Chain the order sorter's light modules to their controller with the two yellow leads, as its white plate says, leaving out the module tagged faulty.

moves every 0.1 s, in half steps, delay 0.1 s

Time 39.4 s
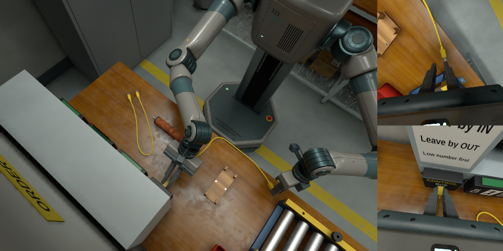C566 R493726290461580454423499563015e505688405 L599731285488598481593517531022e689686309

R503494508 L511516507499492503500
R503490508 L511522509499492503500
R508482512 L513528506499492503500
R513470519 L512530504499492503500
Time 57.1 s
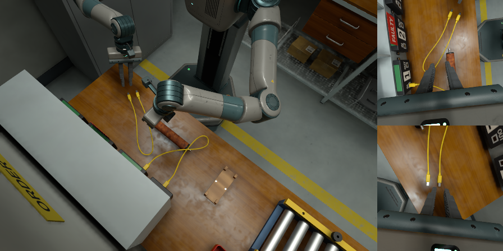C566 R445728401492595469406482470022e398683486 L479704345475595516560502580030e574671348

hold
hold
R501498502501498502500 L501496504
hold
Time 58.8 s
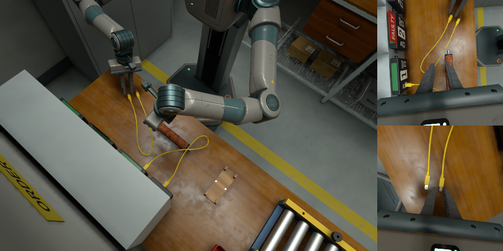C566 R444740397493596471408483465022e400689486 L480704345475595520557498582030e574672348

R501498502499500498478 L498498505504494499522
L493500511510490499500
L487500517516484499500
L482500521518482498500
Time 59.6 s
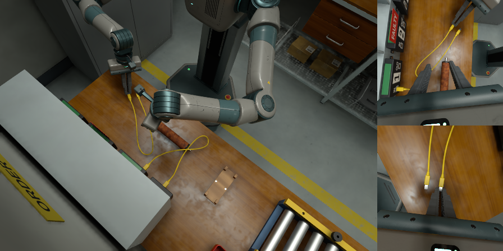C566 R444739397494595471408483464007e400689486 L475705350473592530545485588052e571674348

R504456492479476512500 L477498525518480498500
R506448487474470516500 L477498525518480498500
R509448478472466516500 L477500525520482497500
R510450469470464517500 L477500525520482497500
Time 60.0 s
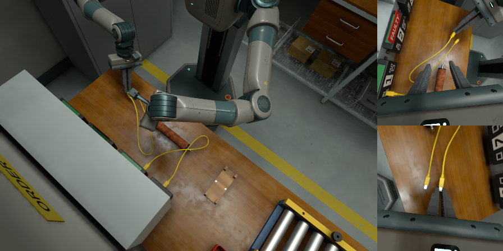C566 R444732396492591458416472454007e398686489 L471705353471588537534474590052e568675349

R511456460470464517500 L477500525520482497500
R514462455468464518500 L479502524518480498500
R515468452468464518500 L479504526518480498500
R517474452469464519500 L479506526520482497500
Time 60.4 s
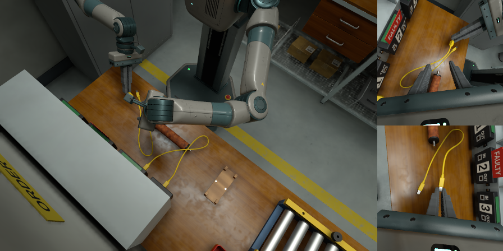C566 R446725389494581442430455445007e396685492 L467705357468584543524463590052e566678350

R518476449469464519500 L479508526520482497500
R518478447468464518500 L481512524520482497500
R518478447468464518500e500510511 L486512520518482498500
R518476447468464518500 L489512517516484499500
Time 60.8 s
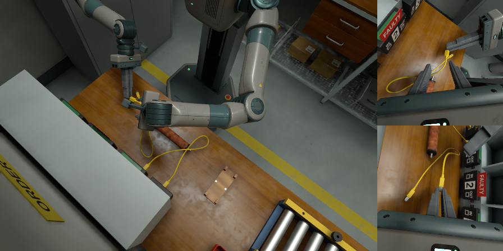C566 R449722380500569428447439441007e396687493 L464707361464579549514452587052e565681351

R518474449468464518500 L496508512511488500500
R517474452470466517500 L498502507506494500500
R514476461472468516500
R509478471474470516500 L499500504
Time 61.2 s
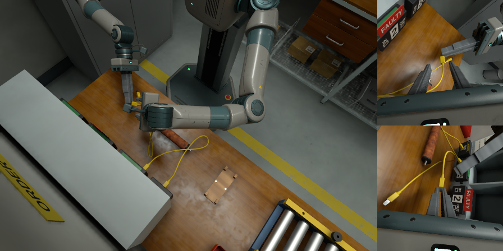C566 R452718371509556418466424444007e396689495 L463708362462576552508447584052e566684351

R505486483 L492514513
R502492493489488506500 L487528524
R504496499496496501500 L484534527
L486528522
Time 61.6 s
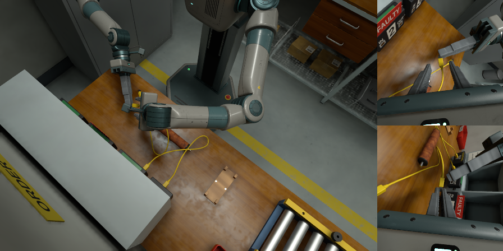C566 R453716368516549414477417449007e395689497 L461711364462576552508446584052e565685352

L493516515
L497508510
hold
R501498502
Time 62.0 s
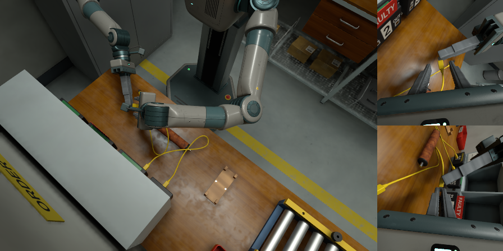C566 R453716368516548414477417449007e395690497 L460715367462576552508447584052e564688352

hold
hold
hold
L499496504499496498500
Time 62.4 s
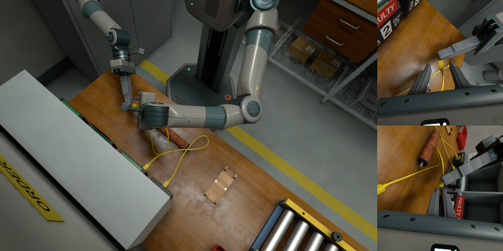C566 R453716368516548414477417449007e395689497 L460715367462576552508447584052e564688352

L498496507499494496500
hold
L500496506
hold
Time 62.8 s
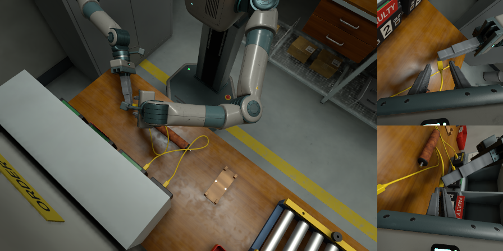C566 R453716368516548414477417449007e395689497 L459714367462577551505447585052e564687352

hold
hold
L503498501500500500460
L503498501500500500460
L501498502500500500460
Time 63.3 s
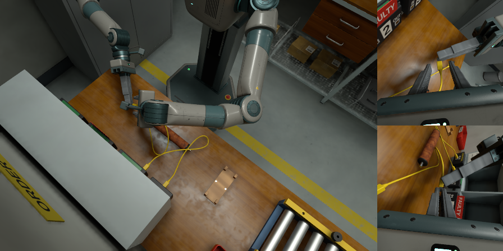C566 R453716368516548414477417449007e395689497 L459714367462577551505447585035e564687352

L501498502500500500480
hold
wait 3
R503498503500500500515
hold
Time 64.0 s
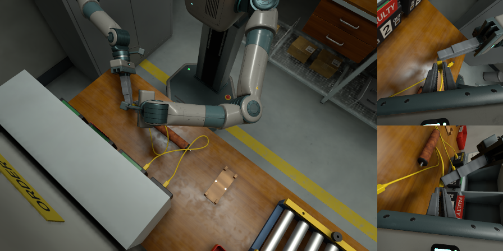C566 R453716368516548414477417449007e395689497 L459714367462577551505447584014e564687352

hold
R501498502
R499496504
R499494509
R496486520 L502500499498496501500
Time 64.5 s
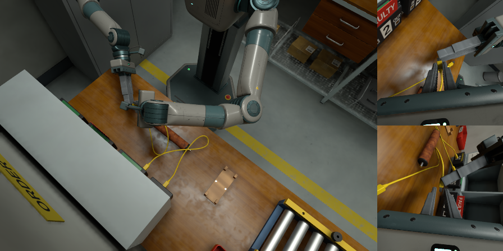C566 R453716368516549414477417449022e395689497 L459714367462577551505447584014e564687352

R495480534 L502500493494490500500
R494476542502502499500 L503504484487480500500
R496478544507506495500 L503506471483474500500
R499484545515514488500 L505508460480470498500
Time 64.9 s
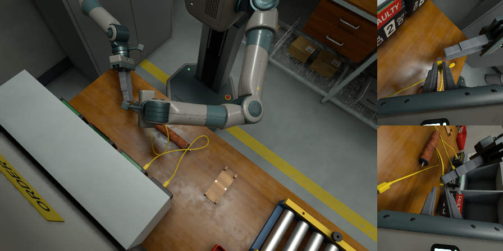C566 R452713372516549414476417449022e394688501 L459715366460579547501449586014e566687352

R500492549522520484500e492474503 L507510453480468498500
R501500552527526480500 L509510446478468499500
R502504554531528479500 L509510446478468499500
R504508554530528477500 L509510446478468499500
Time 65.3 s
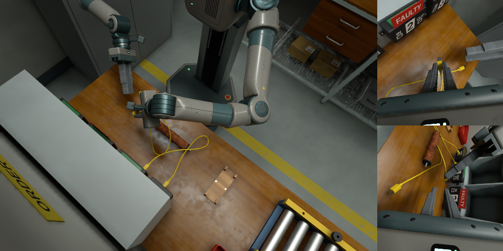C566 R451712380512556418465425443022e392685502 L460717359454583530484459590014e572686351

R504512554531528479500 L509510446478466499500
R506518553531528479500 L509510446478466499500
R505520551531528479500 L509510446478466499500
R507522551532528476500 L509512446478468499500
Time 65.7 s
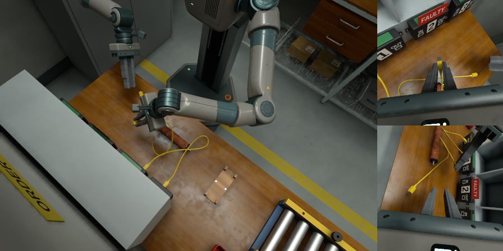C566 R452714389507569428446441439022e392682501 L461719349451586510467471590014e576685350

R506524549532528476500 L507512447478468499500
R508526546531528479500e502490487 L507512447478468499500
R509530544531528479500 L504512446478468499500
R511534543531526479500 L501514447478468499500
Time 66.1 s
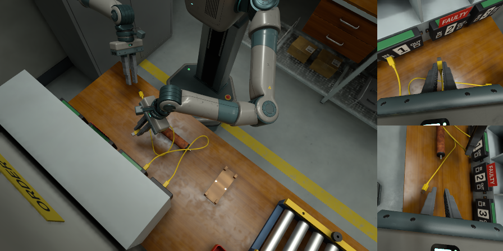C566 R452718397506580440430461440022e393680499 L463721340451587490450481585014e578685350

R509538539530528477500 L497516448478466499500
R509540533530528477500 L492516452478466499500
R509544525533528478500 L487516456478466499500
R508540518531526479500 L487514464478470499500
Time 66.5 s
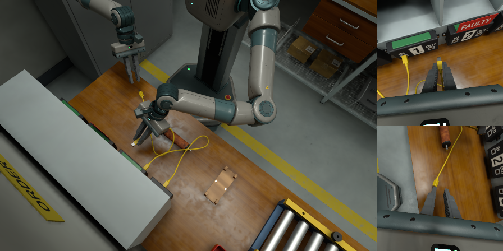C566 R454724403509588454417480447022e393681497 L462724331456585471435491575014e575686350

R507534508528524482500 L489510474482474498500
R505522502518518485500 L493506486487482498500
R504512501510510492500
hold
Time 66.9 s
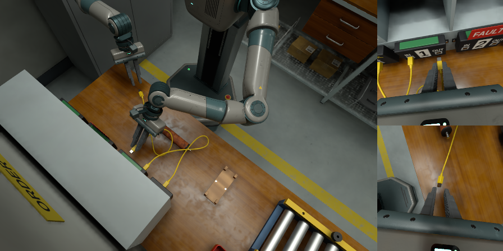C566 R455731405513593467409498458022e395683493 L460727326462582456424500565014e569687351

hold
hold
R501498502
hold
L495498498
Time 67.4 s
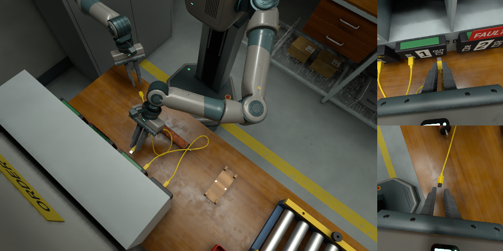C566 R455731404514594468409500459022e396684493 L460727325463581455423500563014e568687351

L489498493
L486498490
L488498489499500503500
L489498487
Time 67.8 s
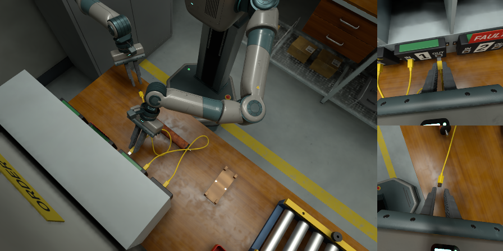C566 R455731405514594468409500459022e396684493 L458727324463581455423501563014e567687352

L489498487
L487496486
L485496482500500500500
L483498481
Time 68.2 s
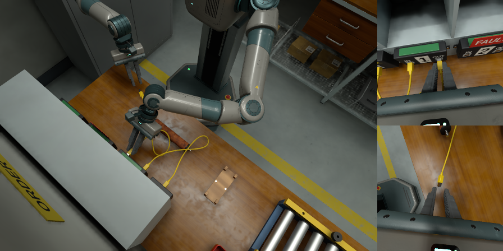C566 R455731405514594468409500459022e396684493 L457727322463581455423500564014e566687352

L482498479
hold
hold
L496498495
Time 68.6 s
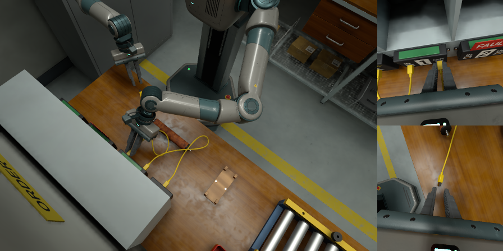C566 R455731405514594468409500459022e396684493 L456727321464582456423500564014e563686352

L503498503
L504498505
L504498505
R501496504500500500500
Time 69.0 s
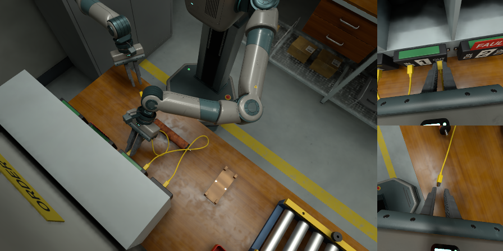C566 R455731404514594468409500459022e396684493 L456727321463581455423500564014e564687352

hold
hold
hold
R504502501505502496500 L502496506500500500516
R506508498507504491500
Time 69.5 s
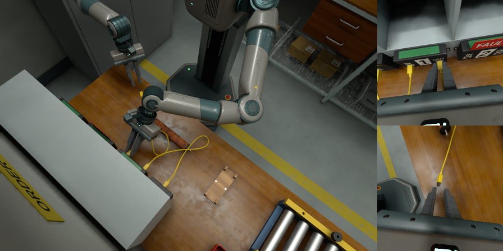C566 R455731404514594468409500459022e395684493 L456727321463581455423500564014e565687352

R509514495511506488500 L504494505
R513520493512506485500 L506490504
R512526492512506487500 L510480511
R513526493512506487500 L514470516
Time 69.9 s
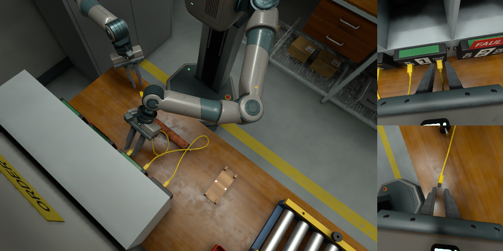C566 R456733404519594473408508462022e397685491 L456726322463581455423500564030e565687352

R511524494512506487500 L515460520
R509520497511504488500 L516456522
R506514498507504491500 L515456518
R504510501 L513460514
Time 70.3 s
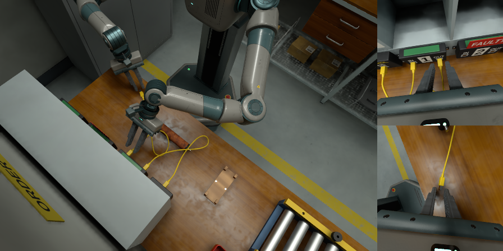C566 R458738402525595479408517466022e398688489 L458721324462581455423500564030e567685351

L510470509
R503500501
hold
hold
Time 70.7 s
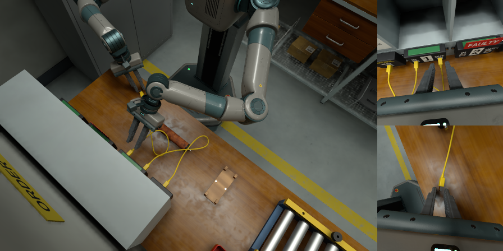C566 R458739402527594481408520467022e399689488 L460716326462581455423500564030e567682350

hold
R501498502500500500478 L499492509504506501522
L495484517510512503500
L493476528517518505500
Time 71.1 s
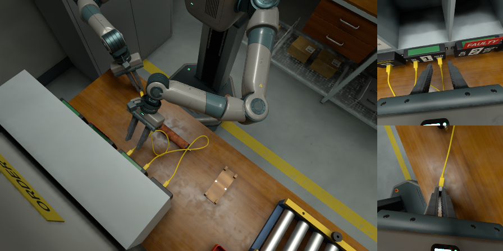C566 R458739402527594481408520467007e399689488 L460715326462582457424499565052e568682350

L490472537519520506500
R501494502 L488470544521522505500
R501490502498498501500 L486472550521524505500
R500480500491492505500 L486474551521524505500
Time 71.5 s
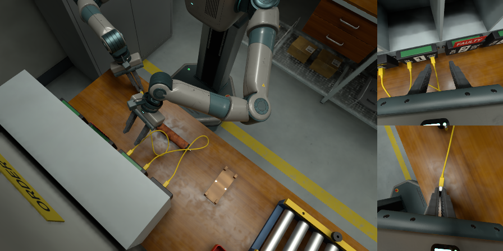C566 R458739402527594481408520467007e399689488 L458711332455584470432489572052e569681350

R498472501484484508500 L487478553521522505500
R495462498476476510500 L487480555521522505500
R490458495473472514500 L486482556521522505500
R486456490471468514500 L486486556521524505500
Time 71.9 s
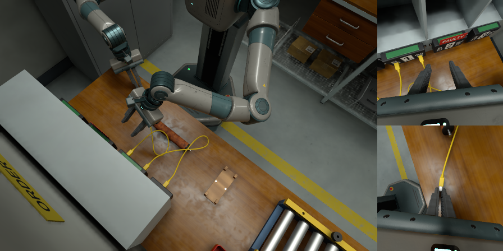C566 R458734402525593474411512457007e398687490 L456708340449585487442478579052e569680350

R483456487469468515500 L486488556523524505500
R477460483469468513500 L487490555523524505500
R472464480467468514500 L487490555520522504500
R469470477467466514500 L486492556521522505500
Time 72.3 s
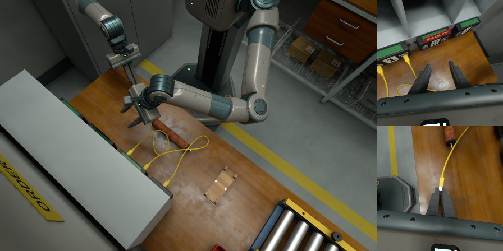C566 R454728399523590463420496441007e395685494 L453706349446584505454466582052e568681350

R466474476467466516500 L486494556521522505500
R465478474467468516500 L486496556521522505500
R463480473467468516500e490500533 L486496556521522505500
R463482473467468516500 L486500556521522505500
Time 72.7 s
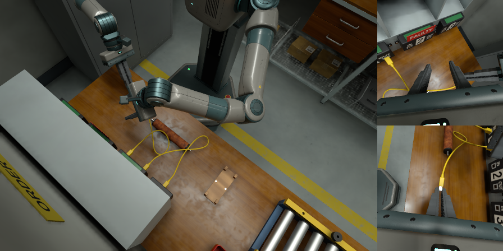C566 R449724394524584451434477429007e393685500 L450705358446581521466456583052e565684351

R463484473467468516500 L486502556521524505500
R465484472467468514500 L484502557521524505500
R465484472467468514500 L483504555521522505500
R463484473467468514500 L483508555521522505500
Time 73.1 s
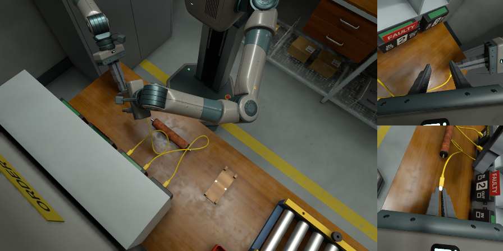C566 R443721390528576441450459424007e392686506 L447706367447576538478445580052e561687353

R463482473467468516500 L482512553521522505500
R463482473467468516500 L485512543520522504500
R465478474467468516500 L487514534518520504500
R473480478469468515500 L491510522
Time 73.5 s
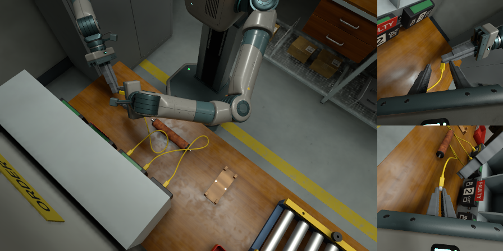C566 R436719385534567433469441425007e391688510 L444708375451569553490435575052e556691355

R480482484472472512500 L495508515
R488488491482482508500 L491512518
L485524524
L481528530
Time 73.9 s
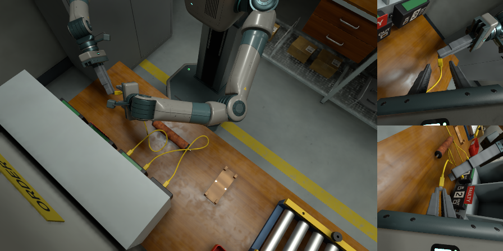C566 R433716382540559430483430431007e392690512 L442710378453566558493432573052e553694357

R502498499498498501500 L483526525
L491514516
L496506508500500500500
hold
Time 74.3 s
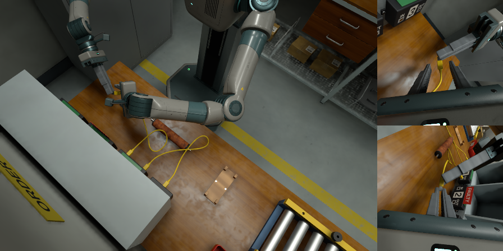C566 R432716382540559430484429432007e392691512 L440714382453567558493432573052e551696359

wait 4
R505498502 L504496499
hold
hold
R503498501
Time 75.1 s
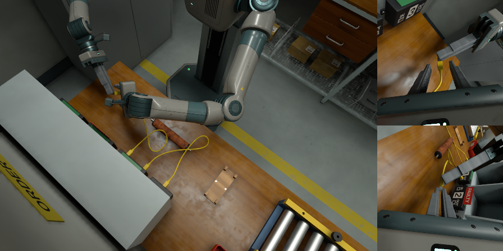C566 R433716382540559430484429432007e392691512 L440714382453567558493432573052e551696359

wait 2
L503498501500500500460
L503498501500500500460
L503498501500500500460
hold
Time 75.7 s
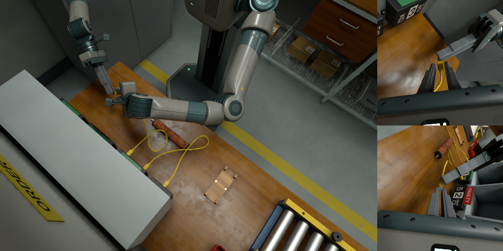C566 R433716382540559430484429432007e392691512 L440714382453566558493432573014e551696359

hold
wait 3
R503498501501500502515
hold
hold
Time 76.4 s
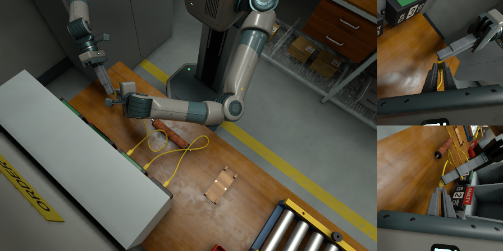C566 R433716382540559430484429432011e392691512 L440714382453566558493432573014e551696359

hold
R501496504
R499492509
R493484517 L500498500496496499500
R486476528 L495500498489488500500
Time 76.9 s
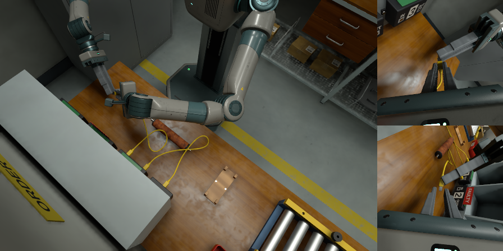C566 R433716382540559430485429431022e392690512 L440714382453567558493432573014e551696359

R481470536501502502500 L485504493482480496500
R477466542504504505500 L475508488475472496500
R472464546508508512500 L465512485470468493500
R463462551512512517500 L459514480468466494500
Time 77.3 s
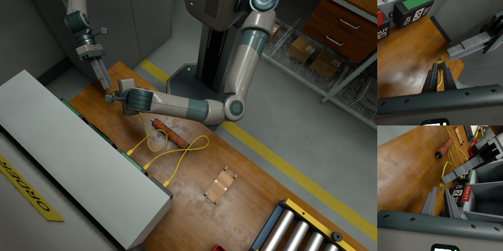C566 R430712387539560430485429431022e390688517 L437715380449572547485439577014e551695358

R456464556516516522500 L455514480466466495500
R448468558519516523500 L454514478466464495500
R445472560519516525500 L452514479466464495500
R442476558519516525500 L452514479466464495500
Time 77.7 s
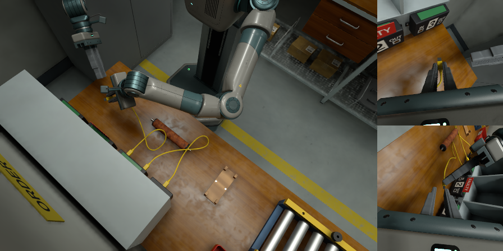C566 R422706396526569432487433427022e388679523 L430718377446581523467454583014e547690358

R441478556519518525500 L452516477466464493500
R441478555517518524500e494450519 L452514477466466495500
R440478553517518524500e495454517 L453516474466466495500
R439480555519516525500 L456516471466464495500
